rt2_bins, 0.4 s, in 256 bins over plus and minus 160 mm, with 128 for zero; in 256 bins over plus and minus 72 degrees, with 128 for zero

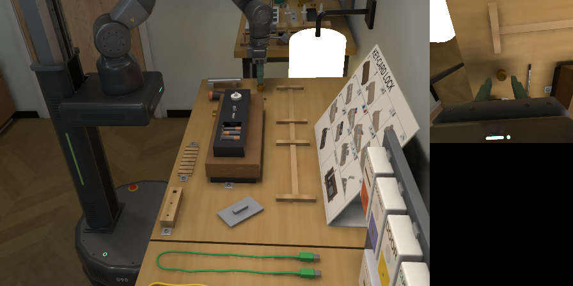R 526 122 54, 0 -1 -100, 0 -100 1, 43. Camera 584 -1263 721, -14 81 -56, 99 12 -8

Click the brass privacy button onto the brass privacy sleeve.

0 129 127 128 128 128 128 156
